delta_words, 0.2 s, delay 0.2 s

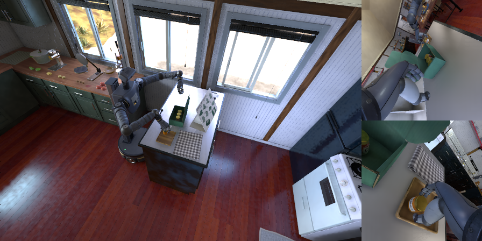R -103 1279 1048, -5 99 -13, 92 0 -40, 54, tips 15 13 124, 24 82 125, 6 83 125, -10 40 66, -22 39 59. L 58 1162 1535, 35 89 -29, 31 18 93, 45, tips 15 -17 124, 21 -76 125, 4 -76 125, -12 -77 121, -28 -79 109. Base. Camera 1327, 3 73 68, 100 -4 0

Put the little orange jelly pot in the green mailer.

R down 3 close 28t500512499i500491500m500491500r500500499l501500499 L right 0 open 1t500499500i500500500m500501500r500500500l500500500
